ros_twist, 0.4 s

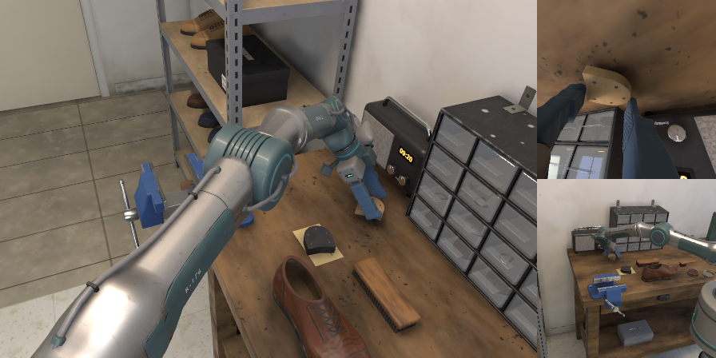R 828 -216 37, 12 -60 -79, 99 6 10, 61. Camera -23 -228 731, 73 26 -63, 36 -93 4

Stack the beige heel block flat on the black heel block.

twist: {linear: {x: -0.109, y: 0.079, z: 0.083}, angular: {x: -0.01, y: -0.01, z: 0.41}}
gripper: {position: 0.052}
